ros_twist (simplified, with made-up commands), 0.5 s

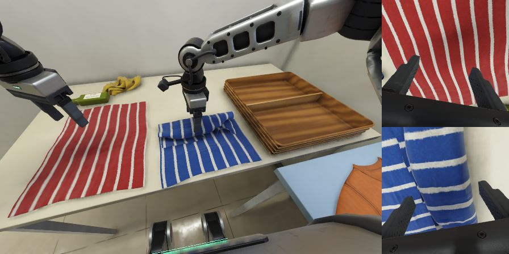R 438 -68 67, 0 0 -100, 100 9 0, 95. L 402 270 152, 0 0 -100, 42 91 0, 75. Base. Head -9 49. Camera 117 -12 389, 65 -10 -75, -15 -99 0

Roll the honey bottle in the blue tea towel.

right_twist: {linear: {x: 0.000, y: 0.000, z: -0.041}, angular: {x: 0.00, y: 0.00, z: 0.00}}
right_gripper: {position: 0.095}
left_twist: {linear: {x: 0.000, y: 0.000, z: 0.000}, angular: {x: 0.00, y: 0.00, z: 0.00}}
left_gripper: {position: 0.075}
cmd_vel: {linear: {x: 0.000, y: 0.000}, angular: {z: 0.000}}
head: {pan: 0.00, tilt: 0.00}
